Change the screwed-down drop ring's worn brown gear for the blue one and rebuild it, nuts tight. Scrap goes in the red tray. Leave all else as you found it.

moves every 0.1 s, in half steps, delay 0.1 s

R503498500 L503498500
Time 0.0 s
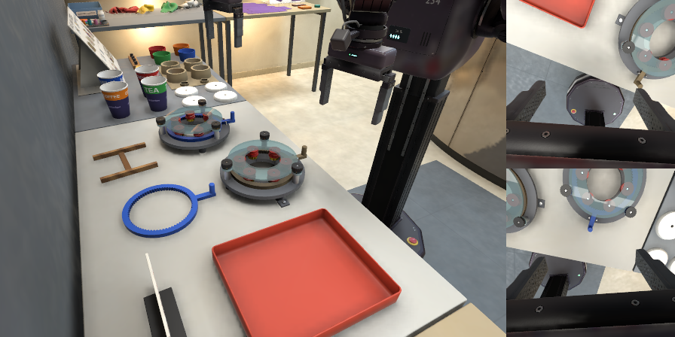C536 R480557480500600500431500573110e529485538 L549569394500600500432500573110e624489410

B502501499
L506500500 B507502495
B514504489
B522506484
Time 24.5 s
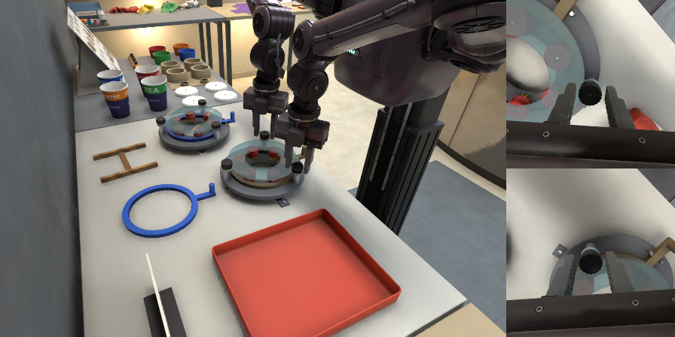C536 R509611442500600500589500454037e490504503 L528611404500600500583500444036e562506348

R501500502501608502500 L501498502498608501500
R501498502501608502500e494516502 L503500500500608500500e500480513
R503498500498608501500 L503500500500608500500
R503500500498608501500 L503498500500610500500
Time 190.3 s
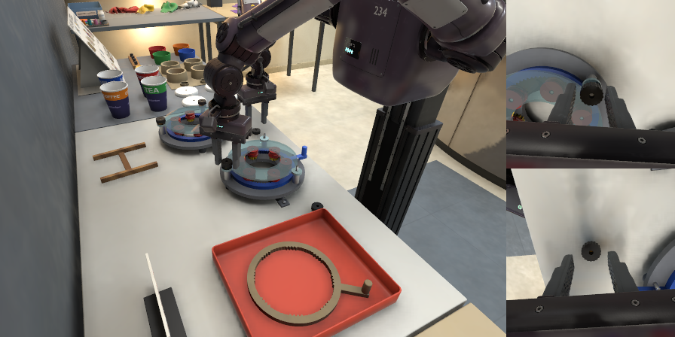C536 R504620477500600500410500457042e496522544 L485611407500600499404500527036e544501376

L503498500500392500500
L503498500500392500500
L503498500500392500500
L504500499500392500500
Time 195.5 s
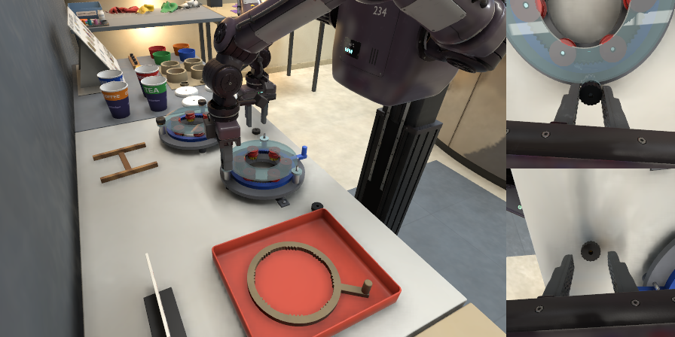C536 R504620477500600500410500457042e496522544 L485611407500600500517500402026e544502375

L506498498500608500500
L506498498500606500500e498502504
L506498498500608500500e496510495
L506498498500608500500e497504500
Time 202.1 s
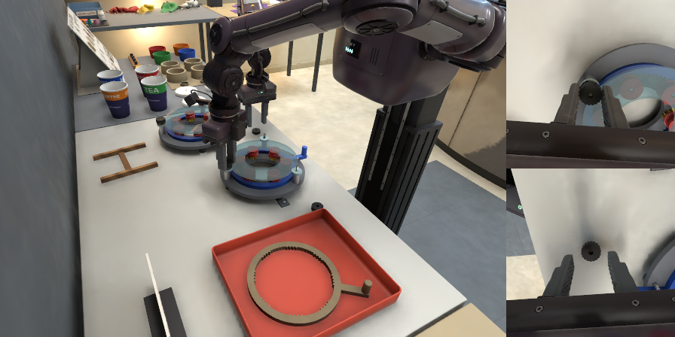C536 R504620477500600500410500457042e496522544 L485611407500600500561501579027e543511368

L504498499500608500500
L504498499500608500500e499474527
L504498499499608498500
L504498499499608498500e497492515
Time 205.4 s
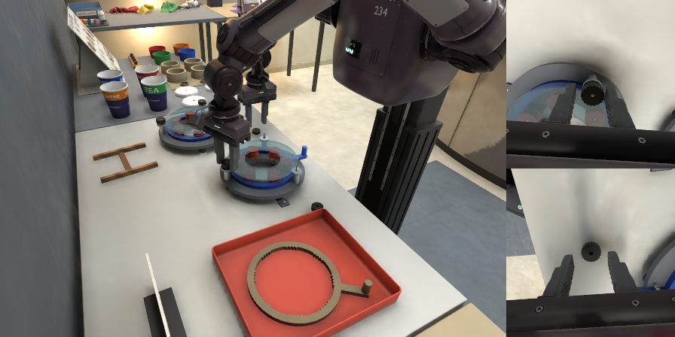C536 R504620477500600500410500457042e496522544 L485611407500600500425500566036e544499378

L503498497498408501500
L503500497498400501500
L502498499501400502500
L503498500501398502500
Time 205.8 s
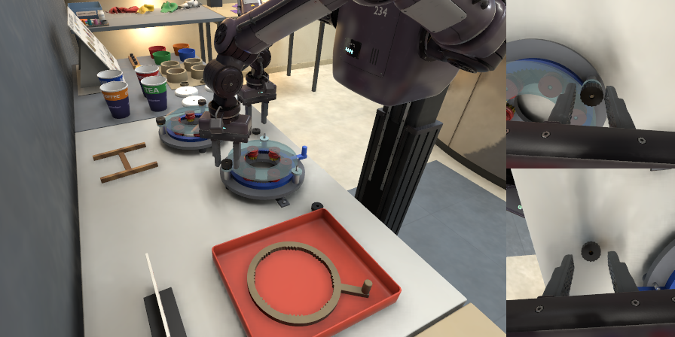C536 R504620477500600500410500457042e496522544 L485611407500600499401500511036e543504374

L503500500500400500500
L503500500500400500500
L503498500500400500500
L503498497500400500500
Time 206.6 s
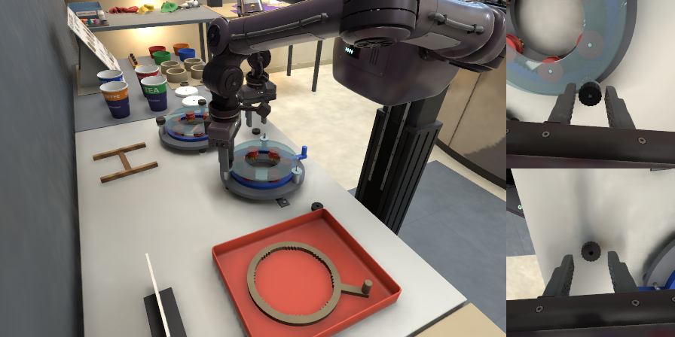C536 R504620477500600500410500457042e496522544 L485611407500600500488500401036e543517366

L503498500500400500500e498504501
L504500499500400500500e498500504
L503498500500400500500e498494507
L503498500500400500500
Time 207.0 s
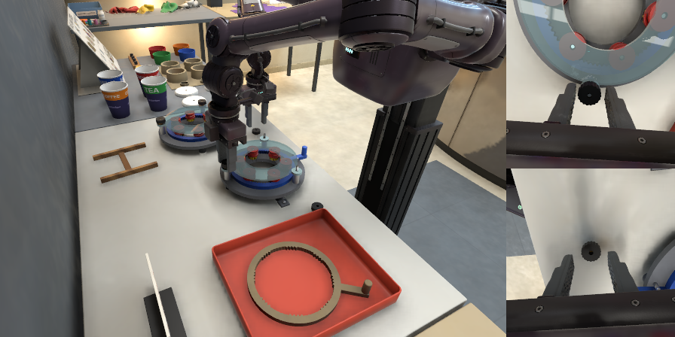C536 R504620477500600500410500457042e496522544 L485611407500600500562500421036e542517366

L503498497500422500500e498504501
L504500499500464500500
hold
L503498500500500500500
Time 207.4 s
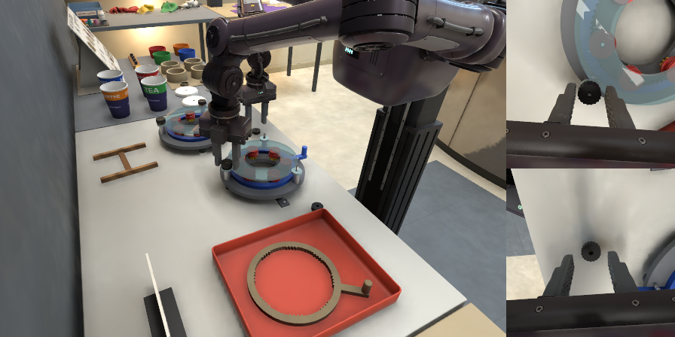C536 R504620477500600500410500457042e496522544 L485611407500600500594500465036e542517366

L502498499500500500473
hold
hold
hold
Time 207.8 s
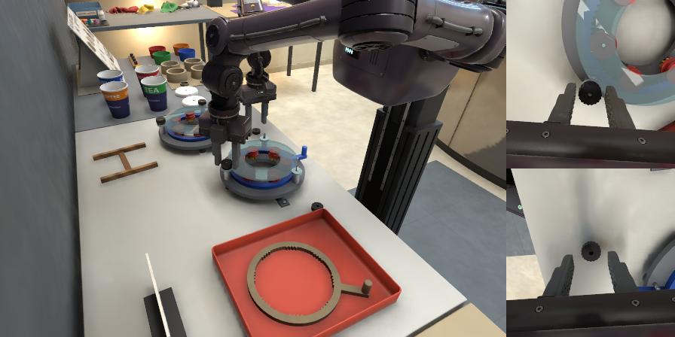C536 R504620477500600500410500457042e496522544 L485611407500600500594500465036e542517366

hold
hold
L504498499500524500500
L504498499500564500500
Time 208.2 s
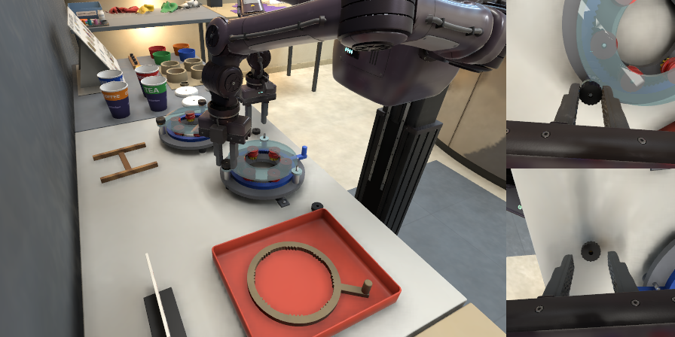C536 R504620477500600500410500457042e496522544 L485611407500600500594500465026e542517366

L504500499500590500500
L504500499500600500500
L506500498500600500500e500474516
L506500498500600500500
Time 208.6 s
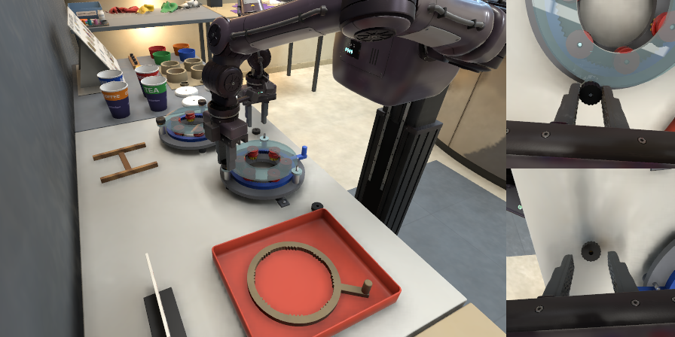C536 R504620477500600500410500457042e496522544 L485611407500600500556500417026e543513368

L506498498500600500500
L506498498500600500500e501472523
L506498498500600500500
L506498498500602500500
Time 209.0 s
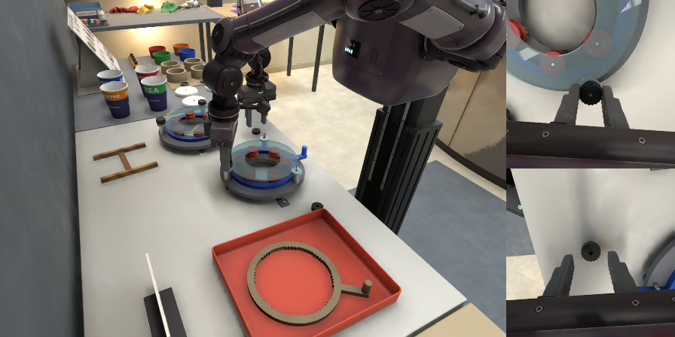C536 R504620477500600500410500457042e496522544 L485611407500600500483500401026e543507372

L506498498500602500500e499486517
L506498498500600500500e498496510
L506498498499600498500e497502505
L504498499500602500500e495504504
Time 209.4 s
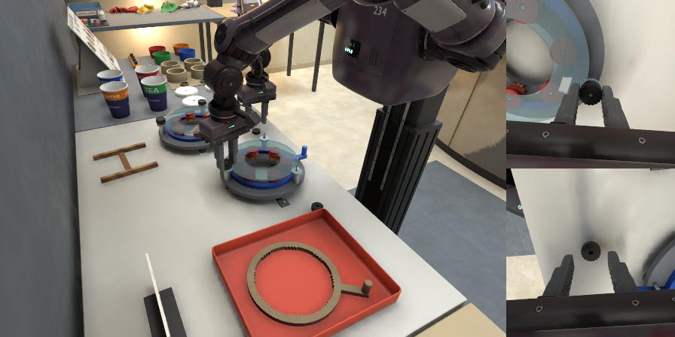C536 R504620477500600500410500457042e496522544 L485611407500600500419500441026e544503374

L504498499500602500500e497500505
R503500500 L504498499500604500500e498498510
L506498500500582500500
L506498500500542500500
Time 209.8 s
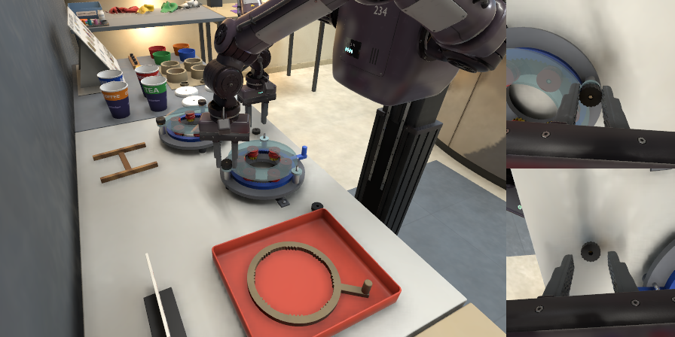C536 R504620477500600500410500457042e496522544 L485611406500600500401500512027e544502375

L507500502
hold
hold
L506500500502502499515
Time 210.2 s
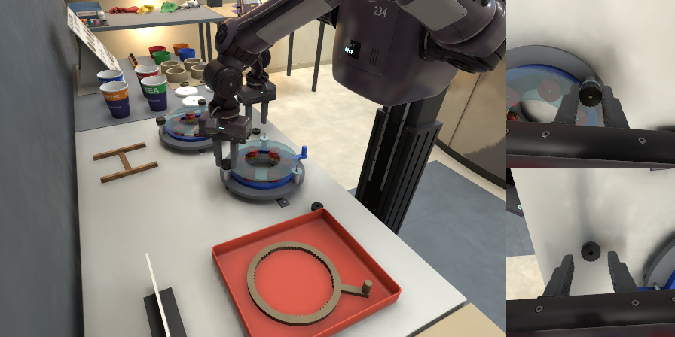C536 R504620477500600500410500457042e496522544 L485611407499600500405499530026e544501376

hold
hold
hold
hold
hold
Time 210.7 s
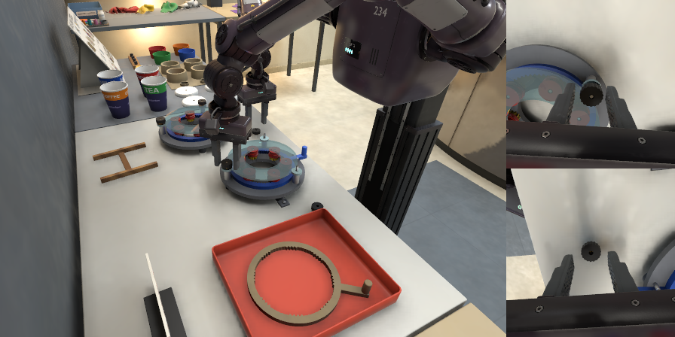C536 R504620477500600500410500457042e496522544 L485611407500600500405500530042e544501376

L503484500
L503462500
L524460491500492500500
L560478475500478500500
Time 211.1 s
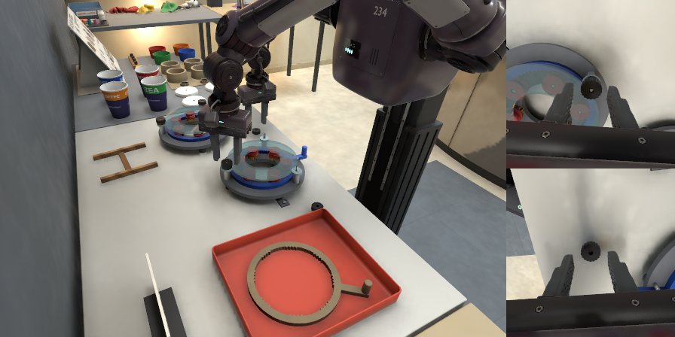C536 R504620477500600500410500457042e496522544 L486606407500600500404500530041e545499376

L587494466500470500500
L593498461500468500500
L593500464500468500500
L591500465500468500500
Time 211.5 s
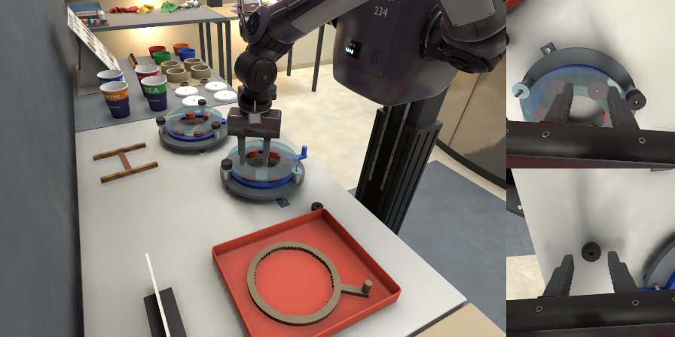C536 R504620477500600500410500457042e496522544 L504605399499600500400499507041e555495363

L591498465499468498500
L591498465499468498500e560520434
L593504464500468500500
L590510464502468499500e566534439
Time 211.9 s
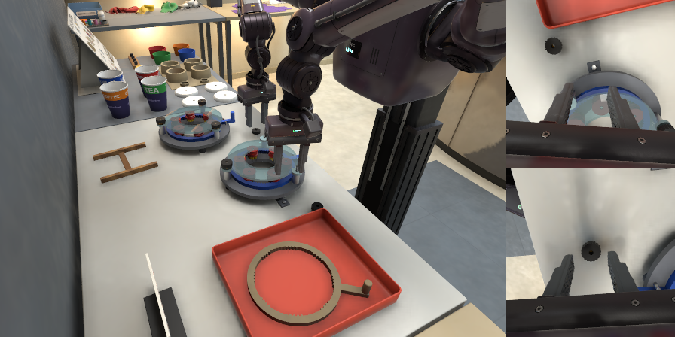C536 R504620477500600499410500457042e496522544 L524605392499600500402499483041e569496349

L576528470502468499500e551552446
L557560478499468498500e522574455
L534568487499476498500e501570470
L515552496e494554484
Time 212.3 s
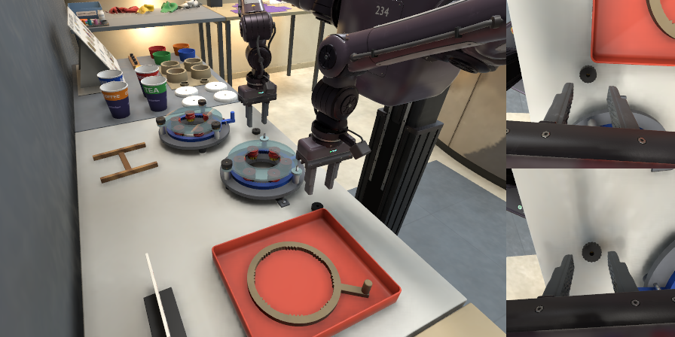C536 R504620477500600500410500457042e496522544 L539614386500600500409500459041e580508336

L504528499e494536492
L503510500
hold
hold
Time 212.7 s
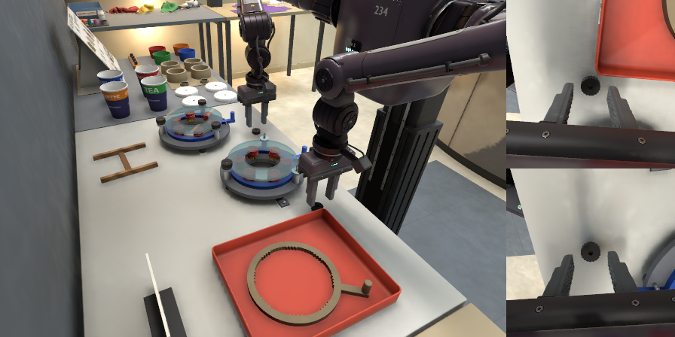C536 R504620477500600500410500457042e496522544 L540620385500600500410500457041e580516334

L501498502
R502508499 L500508503
R503524500 L500526503
R503534500 L500534503500498500500
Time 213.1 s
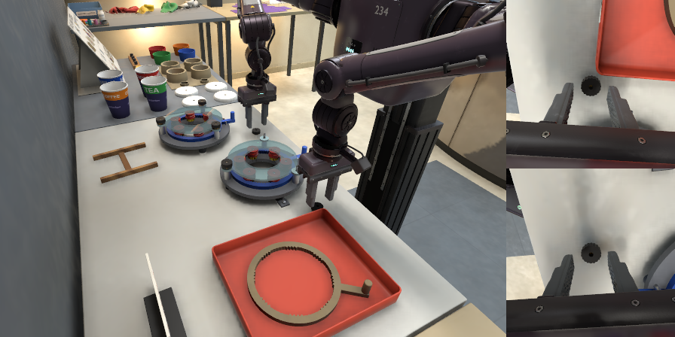C536 R504621476500600500410500457042e496522543 L539622385500600500409500458041e579517334

R503532500e491522489 L500532503e492534496
R502522499500502500467e492522494 L503522500500500500467e499534496
R503508500e497512497 L503508500
R501500502500500500500e499504496
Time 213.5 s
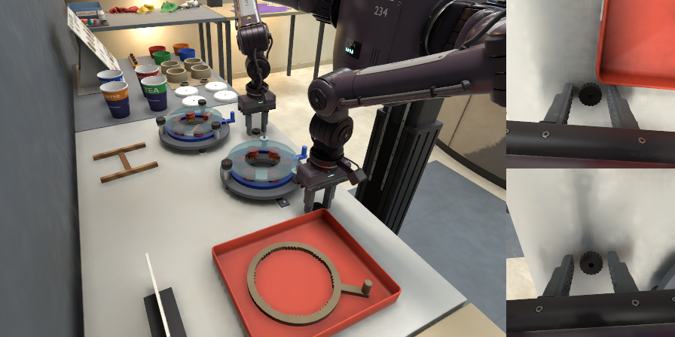C536 R504628476500600500409500458042e494527542 L539628386501600500410500457041e577523333

hold
hold
hold
hold
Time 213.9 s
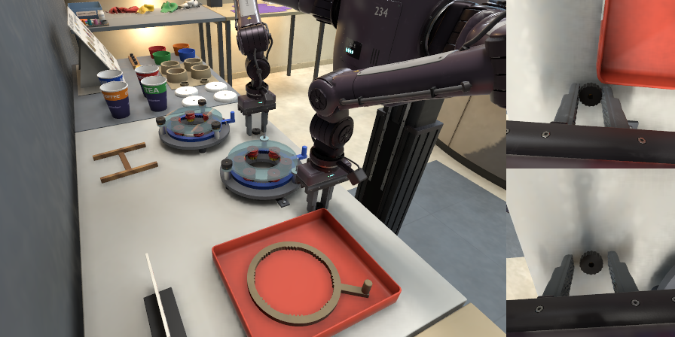C536 R504628477500600500410501457042e494527542 L539628386500600500410500457027e577523333

L503500500
hold
hold
R503486500 L503486500
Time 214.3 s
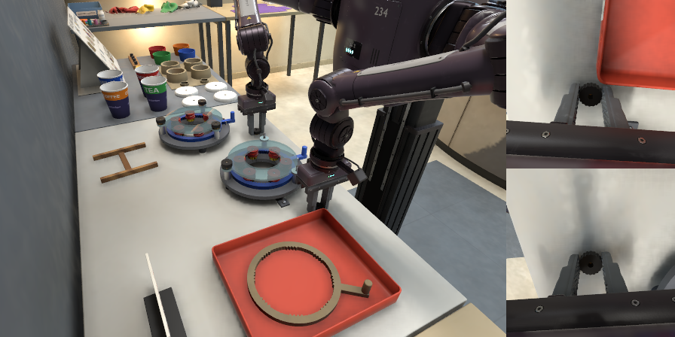C536 R504628477500600500409500457027e494527542 L539628386500600500410500457027e577523333

R503462500 L503462500
R503444500500476500500 L501450502498476501500
R503438497500432500500 L501450502498436501500
R504438492500402500500e505466496 L500454503500408500500
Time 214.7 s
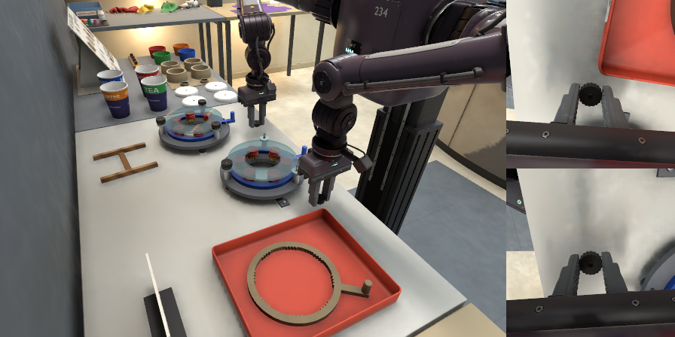C536 R504619476500600500417500444027e496524544 L539620386500600499417499444027e579520333

R504438483500394500500e500462487 L498458504502400499500
R504448471500394500500e491464471 L496460508500400500500e500476506
R507462455500394500500e480466451 L493460514500398500500e492464512
R509478445500394500500e474468435 L490464519500398500500e484470516
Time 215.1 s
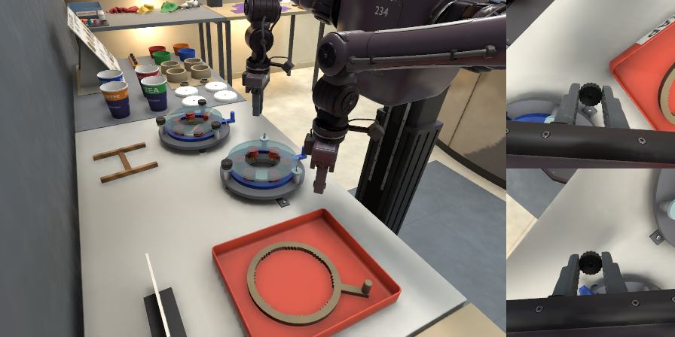C536 R505607471500600500483500401027e496517542 L538610387500600500479500402027e581517333

R511490438500394500500e475474427 L485472526500400500500e474466522
R511496436500394500500e478480424 L482482531500398500500e465474524
R513500437499394498500e482482426 L480488535500398500500e460492521
R511500438499394498500e488482429 L480496538500400500500e457494523
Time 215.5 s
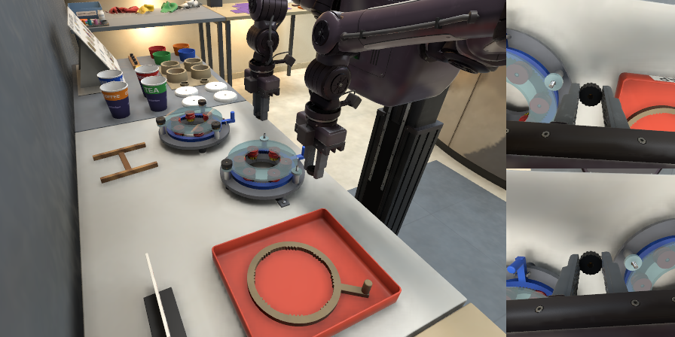C536 R507605457500600501561501421027e491510526 L534605393500600500554500416027e576510337

R511500438497394500500e492482428 L478500539501400502500e460486531
R510502444497420500500 L480502535501422502500
R510504455498462501500 L483504533500464500500
R507504474 L488504523
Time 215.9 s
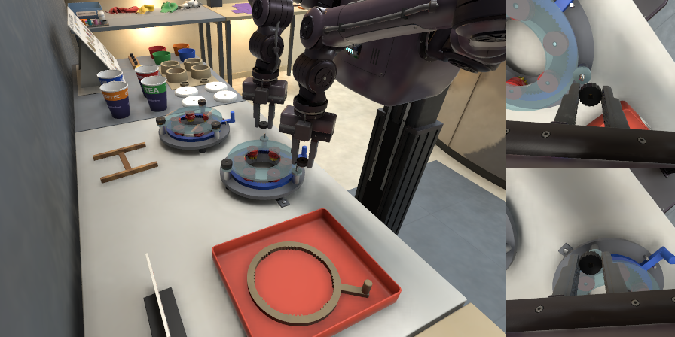C536 R509605444500600500597500476027e489507510 L530605401500600500593500464027e567508343

R502500490500500500500 L495500512500498500500
hold
hold
hold
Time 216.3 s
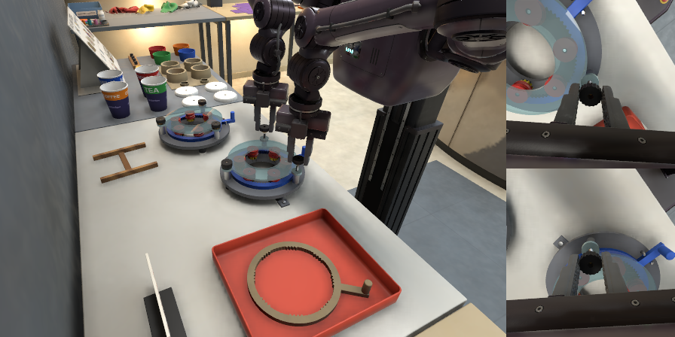C536 R509606442500600500597500477027e488507506 L528606403500600500594500466027e564508345

hold
hold
R501500504 L500500500
hold
L501500502
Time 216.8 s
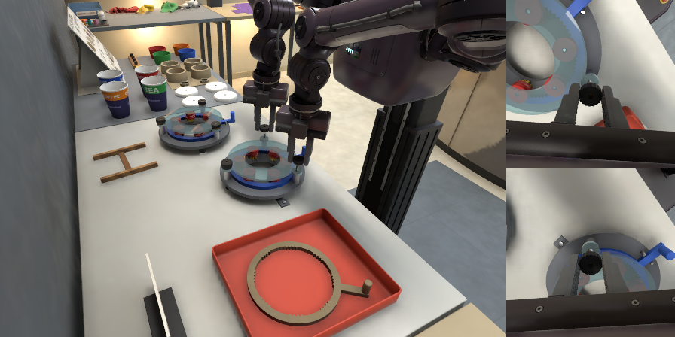C536 R509606442500600500597500477027e488507506 L528606403500600500594500466027e564508345

hold
hold
R503504500 L503504503
R504510502 L503510503
R503514503 L503512503
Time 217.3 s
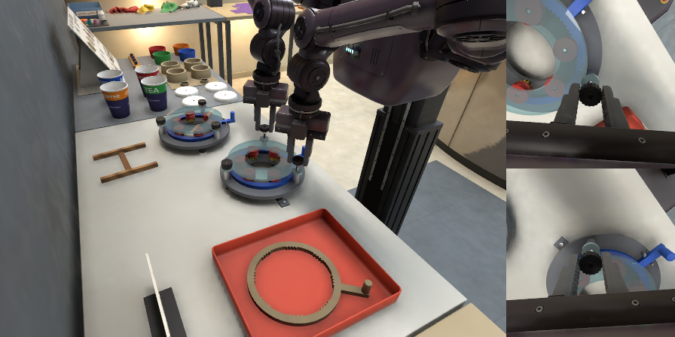C536 R509606442500600500597500477027e488507506 L528606404500600500594500466027e563509345

R501512502 L501512502
hold
hold
R501500502
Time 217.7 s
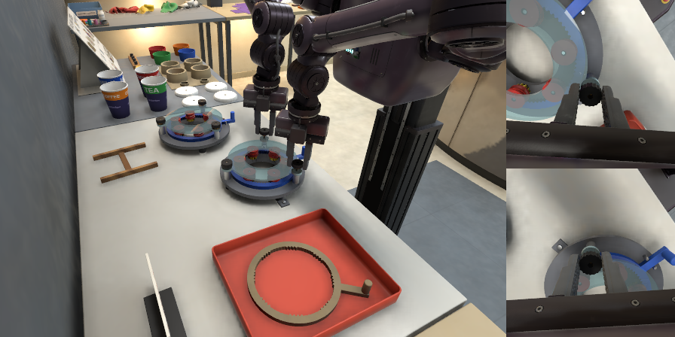C536 R509609442500600500597500477027e488508506 L528609404500600500594500466027e562510346

hold
L501500502
R501506502 L501506502
R501512502500508500500 L501512502498508501500
R501508502500546500500 L501508502498546501500
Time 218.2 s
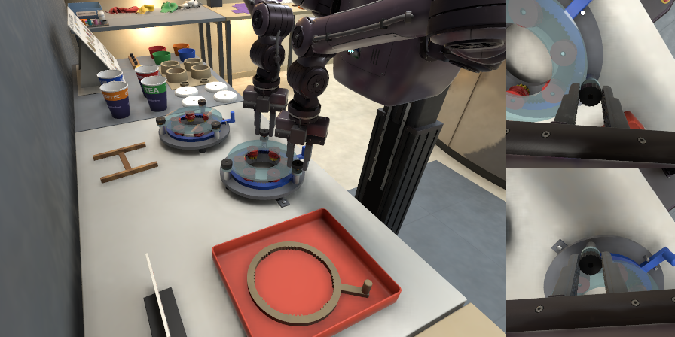C536 R509610442500600500597500476027e488509506 L528610404500600500594500465027e562511346

R501502502498588501500 L503502500500588500500e501484507
R501502502500606500500 L501502502500606500500
R501502502500608500500e496516501 L501502502500608500500
R500502500500608500500 L501502502500608500500
